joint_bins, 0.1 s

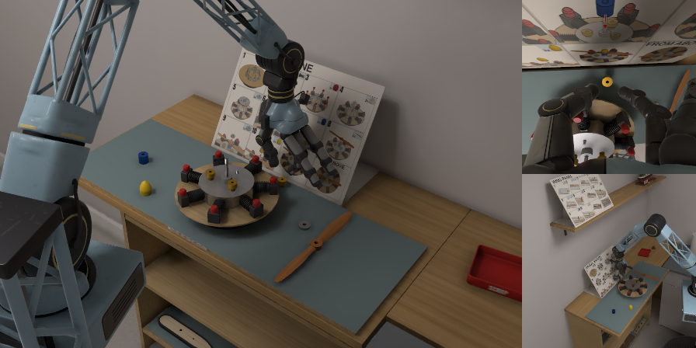R joints 1 38 -24 104 15 42 82, 672 -234 979, -3 -7 -100, -41 -91 7, 32, tips 0 -29 176, 30 124 157, 0 27 178, -30 125 157. Torso joints 560. Base. Camera -526 -553 1844, 77 24 -59, 31 -95 1

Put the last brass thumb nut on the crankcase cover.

129 131 129 129 129 124 127 50 128 130 128 128 128 128 128 126 128 128 128 128 128 128 128 128
